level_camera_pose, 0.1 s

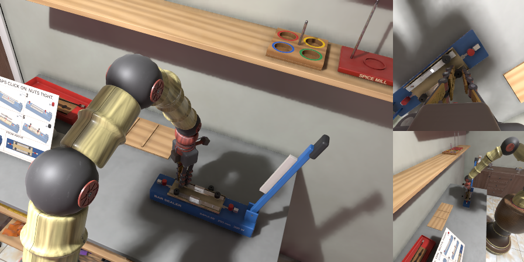R 38 984 796, 0 100 0, -55 0 83, 19. Base. Camera 1081, 6 68 73, 100 -9 0
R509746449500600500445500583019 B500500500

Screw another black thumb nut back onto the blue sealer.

R510746449500600500454500589009
